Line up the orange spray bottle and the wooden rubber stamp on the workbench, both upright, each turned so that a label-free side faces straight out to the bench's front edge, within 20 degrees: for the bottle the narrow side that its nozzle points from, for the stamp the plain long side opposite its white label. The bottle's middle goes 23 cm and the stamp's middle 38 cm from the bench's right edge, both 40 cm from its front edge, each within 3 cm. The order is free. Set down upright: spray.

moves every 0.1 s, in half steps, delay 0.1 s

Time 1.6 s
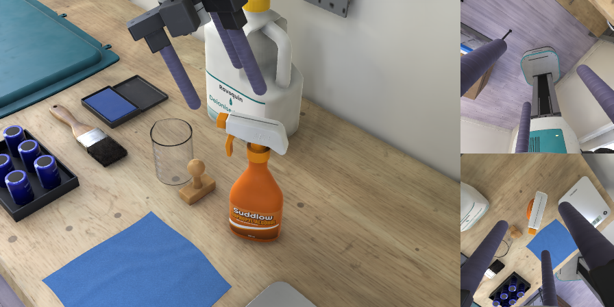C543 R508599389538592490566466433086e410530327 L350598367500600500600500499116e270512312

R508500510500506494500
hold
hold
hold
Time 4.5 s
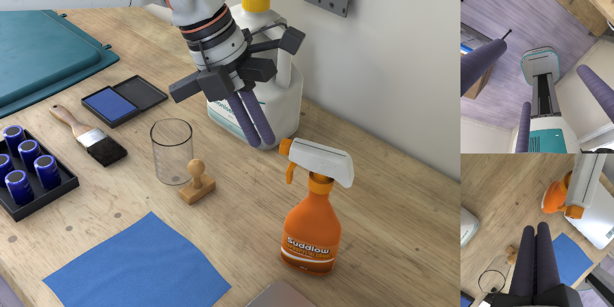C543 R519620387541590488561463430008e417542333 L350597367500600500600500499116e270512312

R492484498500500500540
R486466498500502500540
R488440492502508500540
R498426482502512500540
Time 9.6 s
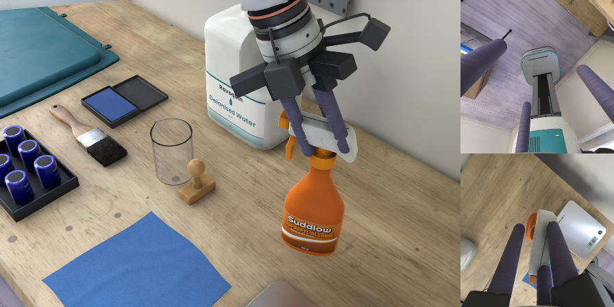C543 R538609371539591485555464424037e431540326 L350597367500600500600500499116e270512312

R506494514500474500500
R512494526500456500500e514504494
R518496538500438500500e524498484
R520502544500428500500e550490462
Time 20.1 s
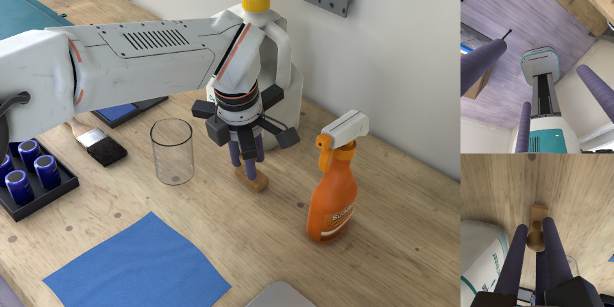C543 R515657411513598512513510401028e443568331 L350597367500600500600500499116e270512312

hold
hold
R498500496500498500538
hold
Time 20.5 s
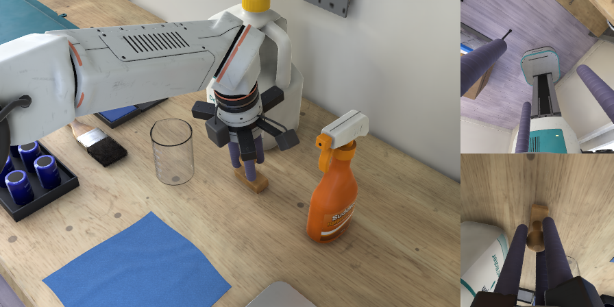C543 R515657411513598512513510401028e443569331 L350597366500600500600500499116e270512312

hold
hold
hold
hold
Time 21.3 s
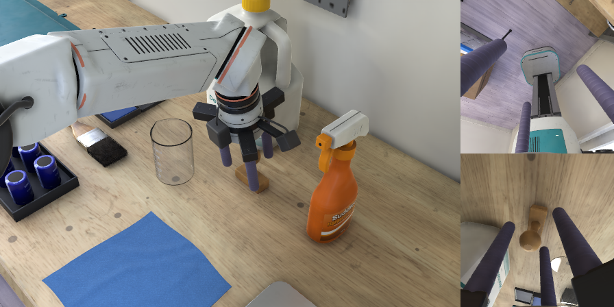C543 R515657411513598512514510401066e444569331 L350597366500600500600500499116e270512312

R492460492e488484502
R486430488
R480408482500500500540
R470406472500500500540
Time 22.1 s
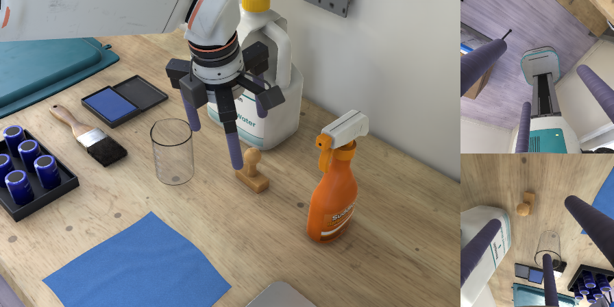C543 R506632403513598512514511402106e433541325 L350597366500600500600500499116e270512312

R474482474
R486492486
hold
hold
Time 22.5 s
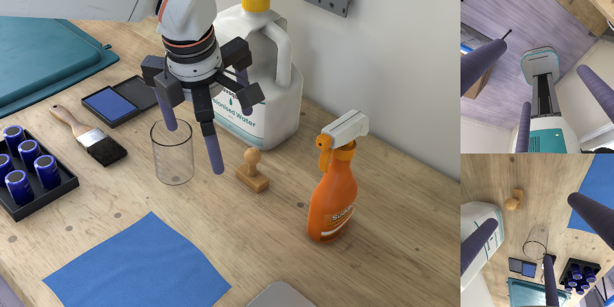C543 R500627397513598512514510402116e427532322 L350597366500600500600500499116e270512312

hold
hold
hold
hold
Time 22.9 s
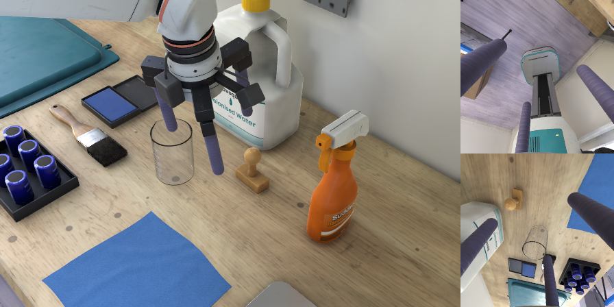C543 R500627397513598512514510401116e427532322 L350597367500600500600500499116e270512312

hold
hold
hold
hold
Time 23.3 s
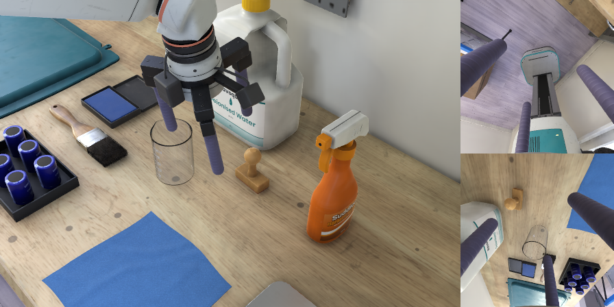C543 R500627397513598512514510401116e427532322 L350597367500600500600500499116e270512312

hold
hold
hold
hold
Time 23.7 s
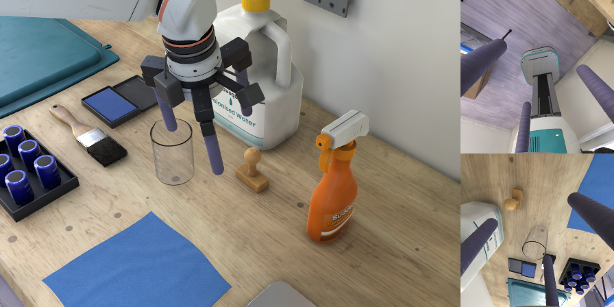C543 R500627397513598512514510401116e427532322 L350597367500600500600500499116e270512312

done
